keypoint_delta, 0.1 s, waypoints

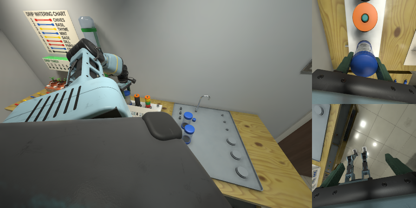R 292 260 -139, 0 100 0, 41 0 -91, 110. L -237 476 695, 1 100 1, -44 1 -90, 56. Base. Head 66 39. Camera 608, 0 63 77, 100 0 0

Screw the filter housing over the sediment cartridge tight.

R500500500500500500500500500 L500500500470500550529500449 B500500500 E498500
